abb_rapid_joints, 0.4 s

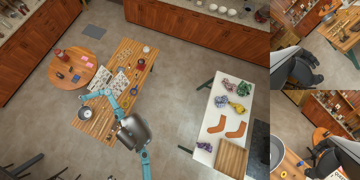R joints 54 107 -48 88 73 -65 51, 352 -718 308, 0 0 -100, 50 -87 0, 48, tips 15 15 125, 24 78 125, 6 78 125. L joints 103 66 -79 104 110 -71 -22, 474 262 337, 0 0 -100, -50 87 0, 28, tips 15 -26 124, 24 -68 125, 6 -68 125. Torso joints 315. Base. Camera -53 -11 1762, -15 -27 -95, -82 57 -3
T_ROB_R: MoveAbsJ [53.9,107.2,-48.3,87.7,73.4,-65.3,51.4], vmax, fine, tool0;
T_ROB_R: g_MoveTo 47.8;
T_ROB_R: Set_thumb [14.6,15.3,124.5];
T_ROB_R: Set_index [23.8,78.1,125.3];
T_ROB_R: Set_middle [6.3,78.0,125.4];
T_ROB_L: MoveAbsJ [102.5,66.2,-78.7,103.7,109.9,-70.9,-21.7], vmax, fine, tool0;
T_ROB_L: g_MoveTo 27.5;
T_ROB_L: Set_thumb [15.3,-25.6,124.4];
T_ROB_L: Set_index [24.2,-67.8,125.0];
T_ROB_L: Set_middle [6.5,-68.4,125.1];
Set_torso [315.2];
Set_base [0.0,0.0,0.0];

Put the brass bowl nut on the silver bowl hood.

T_ROB_R: MoveAbsJ [52.3,106.6,-55.9,89.1,70.8,-57.5,57.3], vmax, fine, tool0;
T_ROB_R: Set_thumb [14.7,15.0,124.5];
T_ROB_R: Set_middle [6.3,78.7,125.3];
Set_base [0.1,0.0,0.0];
